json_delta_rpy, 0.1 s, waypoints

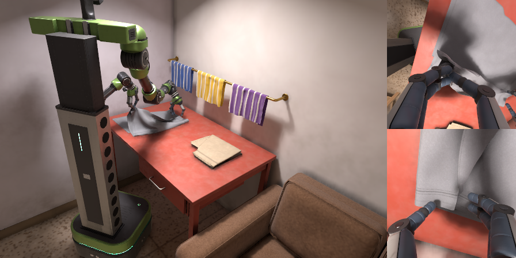R 636 -253 837, -1 -6 -100, 13 99 -6, 61, tips 0 -39 145, 12 39 147, -12 38 147. L 381 -11 963, 0 0 -100, 97 -22 0, 0, tips 0 4 141, 12 -8 145, -12 -7 145. Base. Camera -1175 -958 1747, 84 26 -47, 32 -95 4

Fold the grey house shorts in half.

{"right": {"position": {"x": 1.8, "y": -1.2, "z": -8.5}, "rotation": {"roll": 0.0, "pitch": 0.0, "yaw": -0.6}, "thumb": {"thumb_x": 0.0, "thumb_y": -0.4, "thumb_z": 0.0}, "index": {"index_x": 0.0, "index_y": -0.1, "index_z": 0.0}, "middle": {"middle_x": 0.0, "middle_y": 0.0, "middle_z": -0.1}}, "left": {"position": {"x": 0.2, "y": -0.1, "z": 0.8}, "rotation": {"roll": 0.1, "pitch": -0.1, "yaw": 0.0}, "thumb": {"thumb_x": 0.0, "thumb_y": -14.6, "thumb_z": -7.9}, "index": {"index_x": 0.0, "index_y": 13.0, "index_z": -6.4}, "middle": {"middle_x": 0.0, "middle_y": 13.7, "middle_z": -6.5}}, "base": {"forward": 0.1, "left": 0.1, "turn_left": 0.0}}
